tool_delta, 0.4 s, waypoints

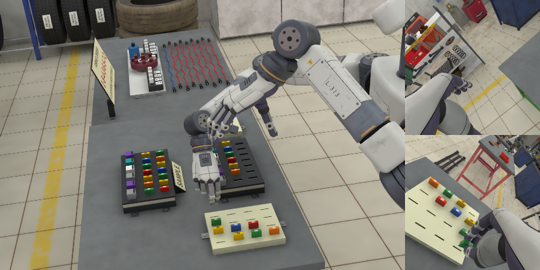R -48 979 1370, 0 100 0, 14 0 -99, 4, tips 15 37 124, 23 56 126, 6 57 125, -9 40 59, -21 40 54. L 37 557 985, 0 100 0, 100 0 3, 96, tips 15 12 123, 21 -106 124, 4 -106 125, -13 -107 122, -28 -104 102. Base. Camera 1922, -4 49 87, 100 8 0

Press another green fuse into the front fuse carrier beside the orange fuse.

R556420482499500500496t502515495i499491497m499494497r500501498l500501498 L500500500 B500500500
